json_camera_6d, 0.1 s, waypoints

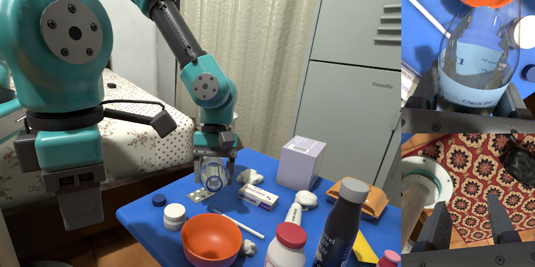R -142 81 291, -4 92 38, 44 36 -82, 46. L 29 100 548, -6 100 4, -100 -6 3, 59. Camera 1025, 4 -92 -38
{"right": {"position": [-0.142, 0.081, 0.291], "rotation": [0.896, -0.134, 0.424, 0.442, 0.358, -0.822], "gripper": 0.046}, "left": {"position": [0.029, 0.100, 0.548], "rotation": [-0.036, 0.036, -0.999, -0.998, -0.057, 0.034], "gripper": 0.059}}

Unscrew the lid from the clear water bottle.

{"right": {"position": [-0.142, 0.081, 0.291], "rotation": [0.896, -0.134, 0.423, 0.442, 0.358, -0.823], "gripper": 0.046}, "left": {"position": [0.029, 0.100, 0.549], "rotation": [-0.038, 0.061, -0.997, -0.998, -0.057, 0.035], "gripper": 0.057}}
